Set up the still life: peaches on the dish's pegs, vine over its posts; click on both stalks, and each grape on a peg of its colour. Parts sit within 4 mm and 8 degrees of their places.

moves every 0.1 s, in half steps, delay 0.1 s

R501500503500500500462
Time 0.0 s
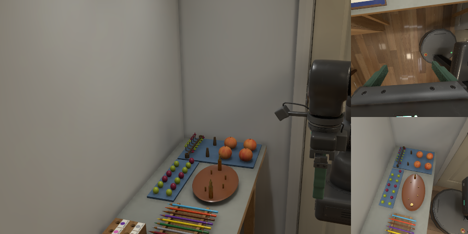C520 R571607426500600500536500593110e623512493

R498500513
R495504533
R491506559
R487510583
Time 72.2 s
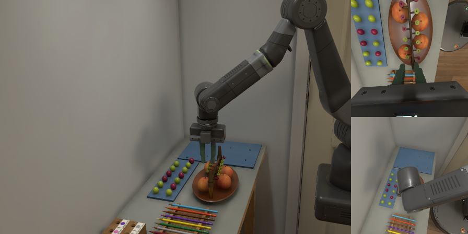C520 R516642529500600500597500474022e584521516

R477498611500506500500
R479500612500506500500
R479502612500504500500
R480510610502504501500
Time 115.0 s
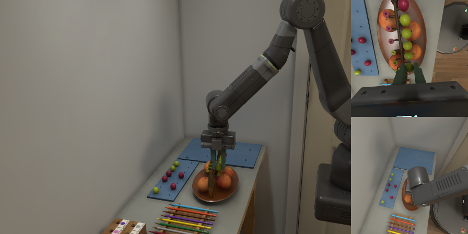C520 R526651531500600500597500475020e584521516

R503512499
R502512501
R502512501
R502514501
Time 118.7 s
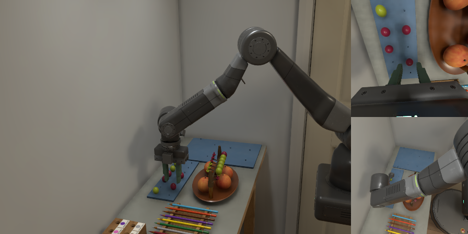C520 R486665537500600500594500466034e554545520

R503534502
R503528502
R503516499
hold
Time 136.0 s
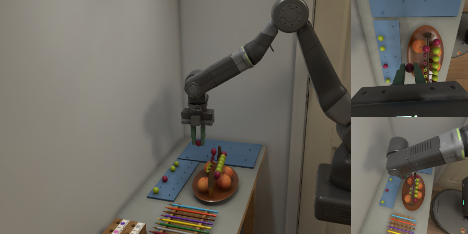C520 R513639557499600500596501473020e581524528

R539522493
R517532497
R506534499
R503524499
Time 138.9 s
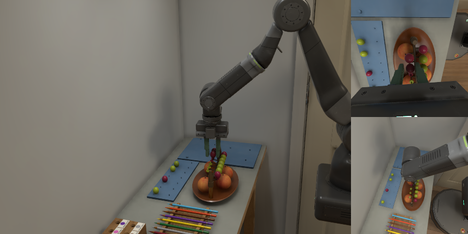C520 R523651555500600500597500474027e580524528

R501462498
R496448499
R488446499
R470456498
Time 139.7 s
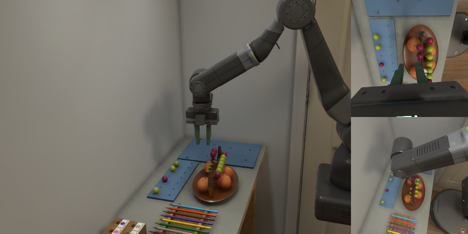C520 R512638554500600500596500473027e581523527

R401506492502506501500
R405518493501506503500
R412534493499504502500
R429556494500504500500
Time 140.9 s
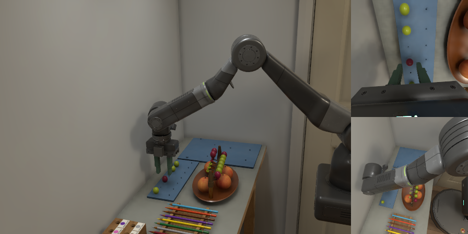C520 R478665551500600500594500466034e549552527

hold
R502514501
R503528502500502500500
R503534502
R503528499
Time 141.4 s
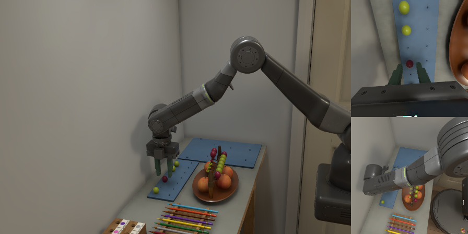C520 R478668552500600500594500465034e548553527

R503516499
hold
hold
R500498500500500500466
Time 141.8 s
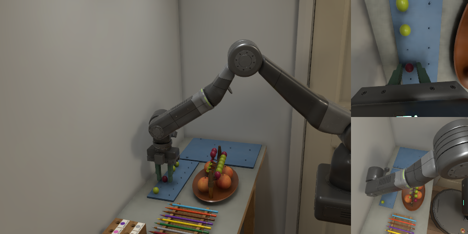C520 R478672552500600500594500465034e547555528

hold
hold
R503498499
hold
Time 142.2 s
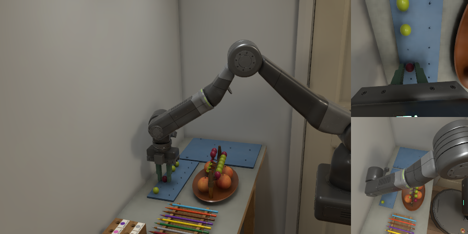C520 R478672552500600500594500465021e546556528

hold
R502494501
R502476501
R504452501
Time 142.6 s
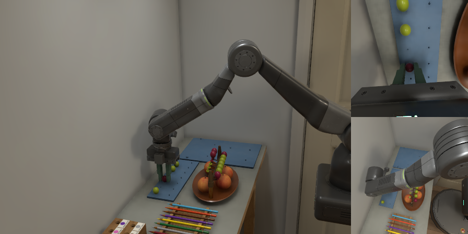C520 R478671552500600500594500465020e547555527

R510422500500498500500
R517402500500496500500
R533396498500496500500
R551402496498494499500
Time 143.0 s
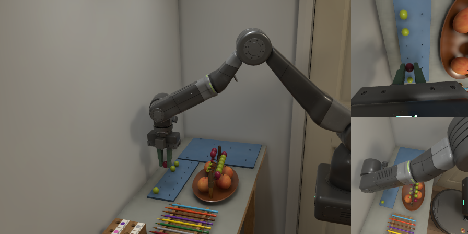C520 R480654551500600500594500467020e553547527

R574420495498494499500
R591444495500494500500
R605470492500494500500
R612488492501494498500
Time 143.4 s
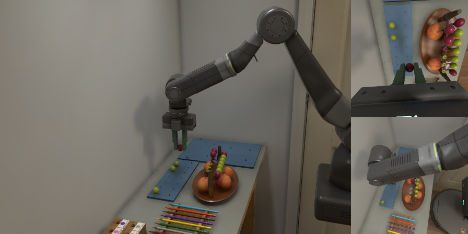C520 R497640550499600500596501471020e568532526

R609500493501494498500
R597506494
R571512496498498499500
R543520498
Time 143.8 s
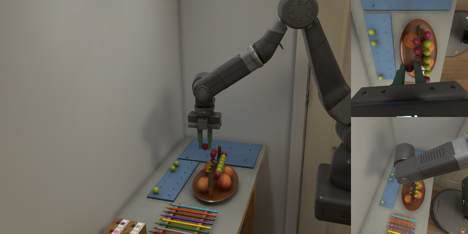C520 R518640549500600500597500474020e583522524

R518530498
R506536499
R503524499
hold
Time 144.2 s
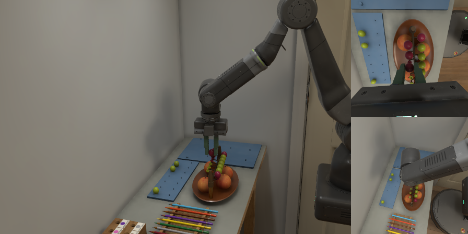C520 R522647549500600500597500474020e583522525

R503498499
hold
hold
R503502499
R504506498
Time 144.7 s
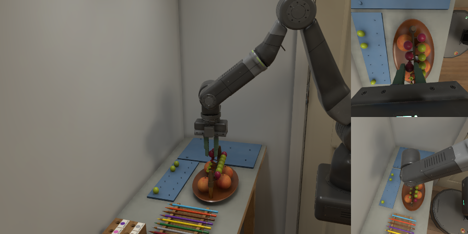C520 R522647549500600500597500474020e582522525

R503510499
R503512499
R503514499
R503516499
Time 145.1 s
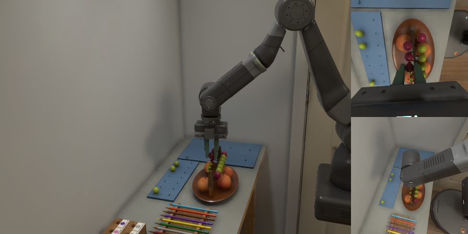C520 R522649549500600500597500474020e581523525

R503516499
R503520499
hold
R506520499
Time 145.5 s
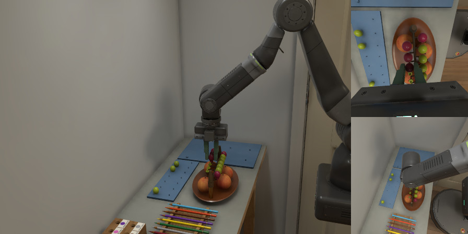C520 R521651549499600500597501475021e580524525

hold
hold
R508508498
R508500498499500497510
R506498499499500497507
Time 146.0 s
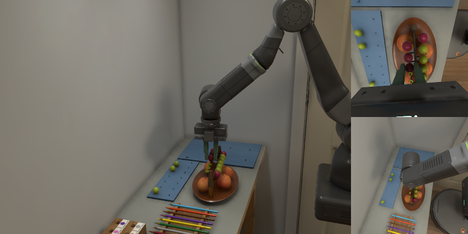C520 R521651549499600500597501474021e580524525

hold
hold
R506498499500500500500
hold
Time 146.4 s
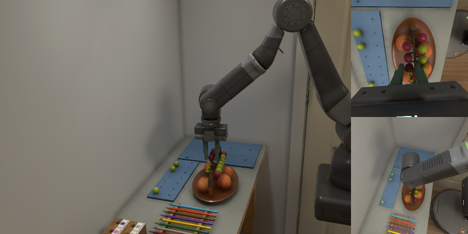C520 R522651548500600500597500474028e580524525

R502496501
R500478500
R500458500
R495448504
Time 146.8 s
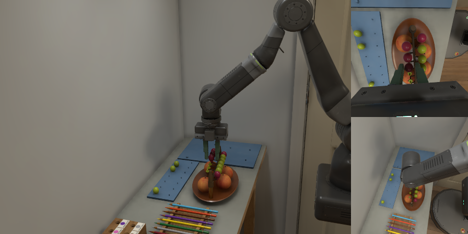C520 R522649549500600500597500474028e581523525

R485450511
R460462526500502500500
R438476540500504500507
R420490552500506500500
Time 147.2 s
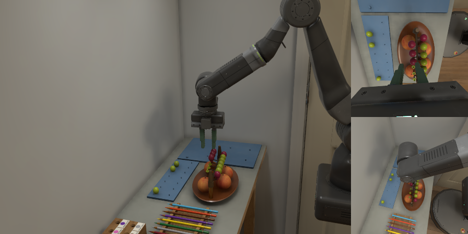C520 R517639551500600500597500474028e584521525

R413498556500506500500
R413512556500506500500
R416528551500506500500
R431552544502506501500
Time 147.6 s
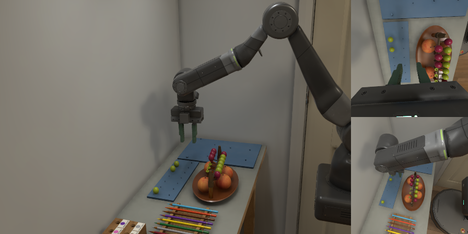C520 R499639563500600500595499470035e571531531

R445572535502506501500
R464586524
R481588514499504502500
R491572506
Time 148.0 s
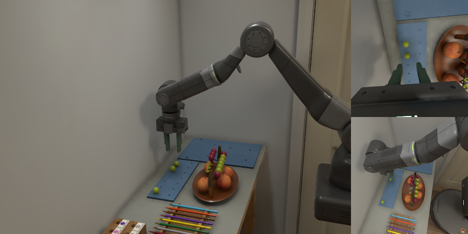C520 R486653570501600500594499466035e557545537

R497550501
R501524498502500501500
hold
R503498499
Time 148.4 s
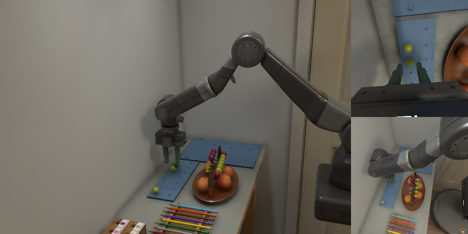C520 R485665571500600500594500465035e552551538

hold
R502502501
R502514501
R502526501
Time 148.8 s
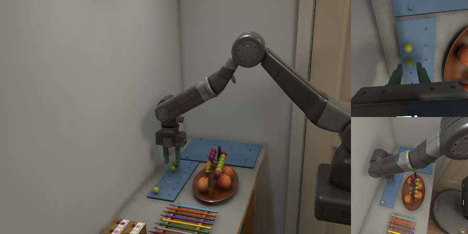C520 R485665571500600500594500465035e552551538

R503532499
R503530499
R503516499
hold
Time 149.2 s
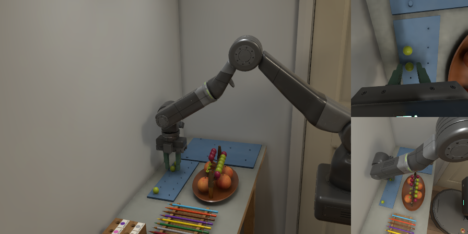C520 R485672571500600500594500465035e549554539

hold
R500498500500500500466
hold
R503500499
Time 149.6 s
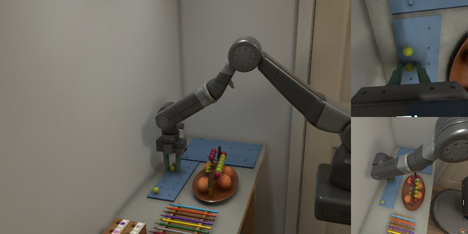C520 R485672571500600500594500465035e549555539

hold
hold
hold
R500494500
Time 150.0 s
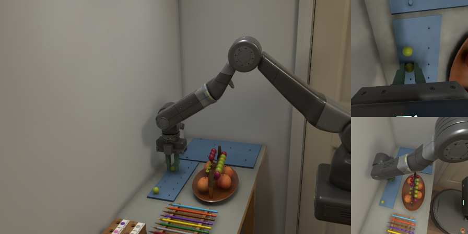C520 R485672571500600500594500465021e549555539

R500480500
R503460499
R507432497500498500500
R510414492
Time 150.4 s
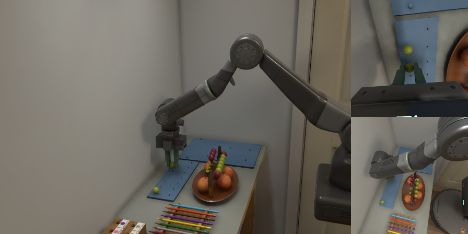C520 R485667571500600500594500465020e551552539

R517404485500496500500
R529406476500496500500
R544418465500494500500
R556434454500494500500
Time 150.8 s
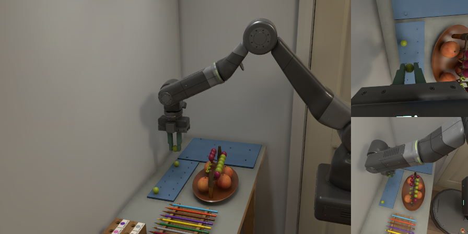C520 R490647567500600500595500468020e560541535

R567456444500494500500
R575476437498494499500
R579492435498496499500
R579498435500496500500
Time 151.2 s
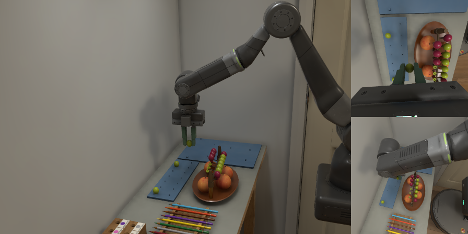C520 R504639555500600500596500472020e573528528

R572502441500496500500
R561506450
R540514467498498499500
R521522483
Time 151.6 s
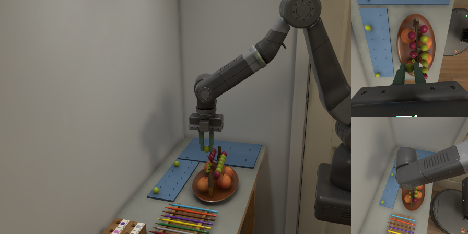C520 R518640544499600500597500474020e584521522

R509530494
R504532498
R503520499
R502506501
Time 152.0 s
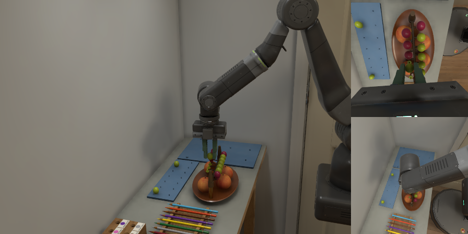C520 R520647542500600499597500475020e582522522

hold
hold
R502504501
R502508501
R503510499
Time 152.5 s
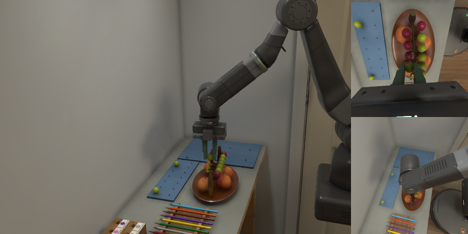C520 R520647542500600499597500475020e581523522

R503512499
R503514499
R502514501
R502516501
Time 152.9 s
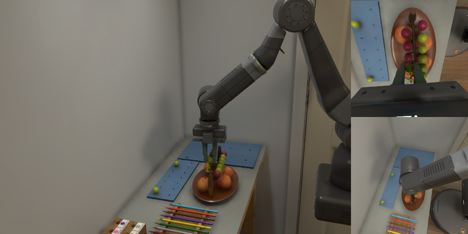C520 R520650542500600499597500475020e580524522

R503520499
R506520499501500498500
hold
hold
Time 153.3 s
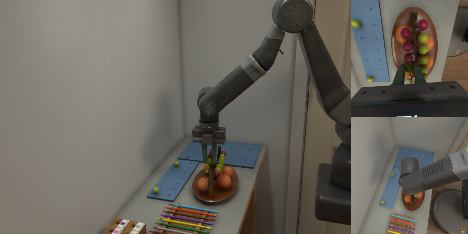C520 R519651543499600500597501475021e579524522

R507508500
R507500500499500497510
R506498499499500497507
R504498501500500500500
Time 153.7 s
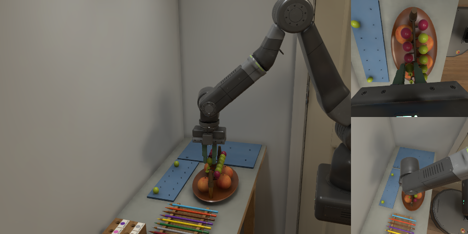C520 R519651542500600500597500475020e579524522

hold
R503496499
R503480499
R501462498
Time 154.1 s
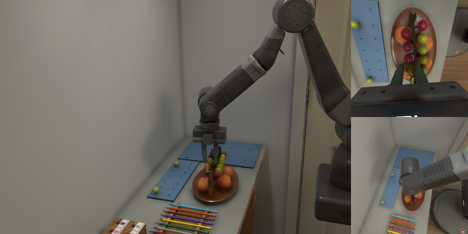C520 R520651543500600500597500475027e579524522

R497450498
R487452498
R461460493500502500500
R439472487
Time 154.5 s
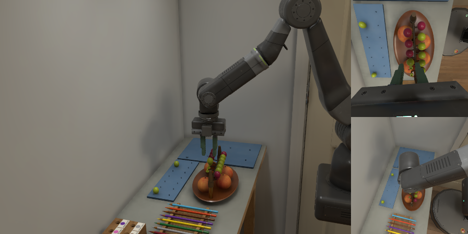C520 R518642542500600500597500475027e584521521

R418486482500504500500
R405494479500506500507
R401500478500506500500
R401504478500506500500
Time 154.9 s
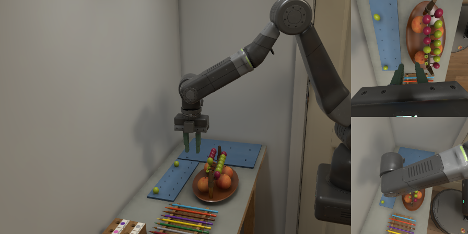C520 R502638539500600500596500472027e575526520

R405518479
R412534480499504502500
R425554485499506502500
R440572488501506503500
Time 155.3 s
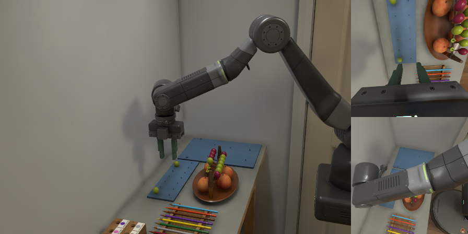C520 R481642534501600500595499468034e560538518

R460582492
R477582494
R491564499500502500500
R500544500
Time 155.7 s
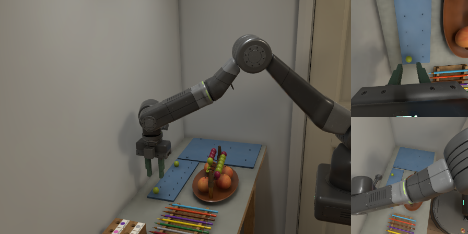C520 R471659532500600500594500466034e549551517

R502522501499500502500
hold
hold
hold
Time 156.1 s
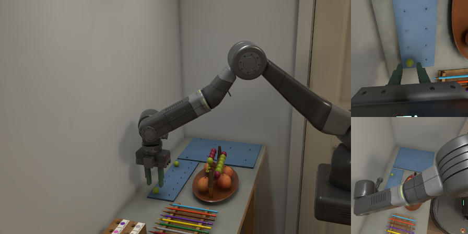C520 R471665532500600500594500465034e546555517

R502512501
R504528501
R504534501
R502526501
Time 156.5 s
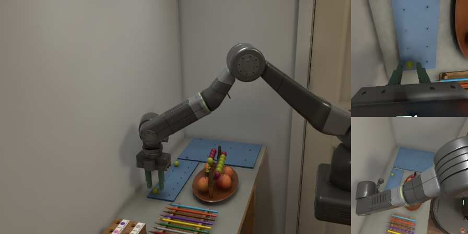C520 R471669532500600500594500465034e545556517

R502514501
hold
hold
R502498501500500500466
hold
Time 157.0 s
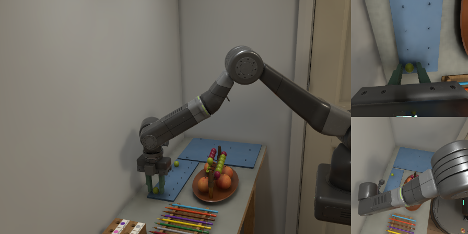C520 R471672532500600500594500465034e544558517

hold
R503498499
hold
hold
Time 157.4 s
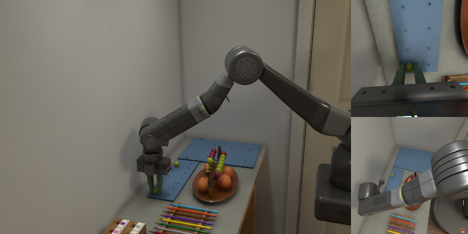C520 R471672532500600500594500465021e544558517

R502494501
R502476501
R502452501
R504422501
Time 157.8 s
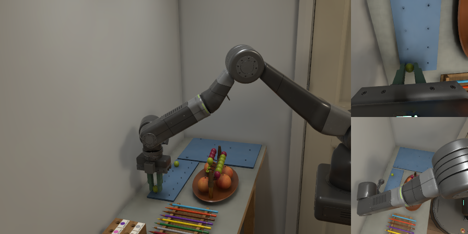C520 R471669532500600500594500465020e545557517

R509402501500498500500
R525396503500496500500
R545404505500496500500
R573422507500494500500
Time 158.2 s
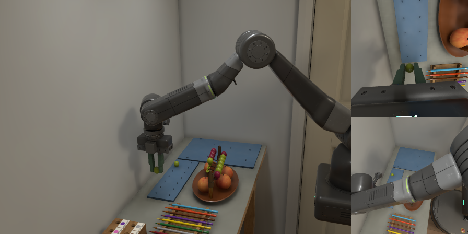C520 R474649532500600500594500467020e552547517

R594444509500494500500
R607468510500494500500
R611486511501494498500
R614496511501494498500
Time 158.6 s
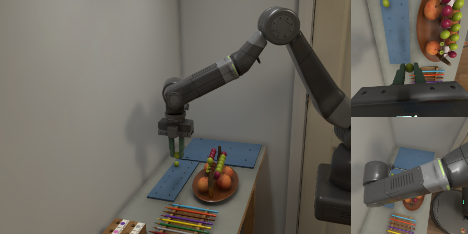C520 R494639534499600500596501471020e568531518

R610500510498494499500
R591510509498496499500
R566522507
R538534502
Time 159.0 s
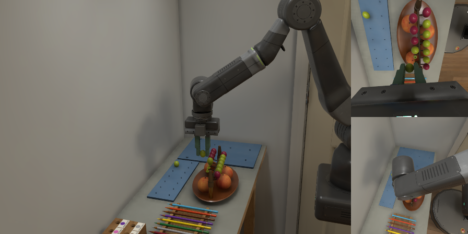C520 R515641536500600500597500475020e582522519

R517536500
R507524500
R502508501
hold
